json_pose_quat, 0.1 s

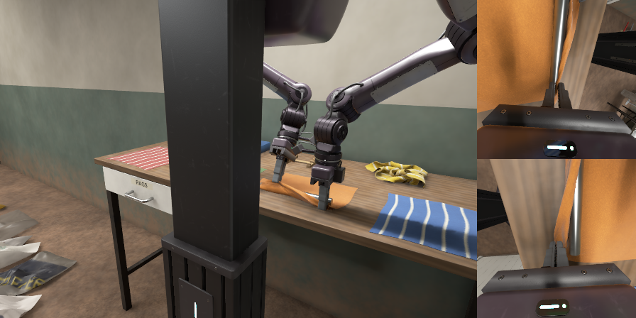R 256 -87 864, 0 0 -100, 100 0 0, 2. L 301 77 889, -47 0 -88, -88 -1 47, 7. Base. Camera -460 -284 1202, 80 53 -28, 56 -83 0
{"right": {"position": [0.256, -0.087, 0.864], "rotation": [0.001, -0.706, -0.708, -0.001], "gripper": 0.002}, "left": {"position": [0.301, 0.077, 0.889], "rotation": [0.168, 0.688, -0.685, -0.172], "gripper": 0.007}, "base": [0.000, 0.000, 0.000]}

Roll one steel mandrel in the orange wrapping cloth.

{"right": {"position": [0.260, -0.088, 0.861], "rotation": [0.000, -0.707, -0.708, -0.001], "gripper": 0.005}, "left": {"position": [0.302, 0.077, 0.889], "gripper": 0.005}}
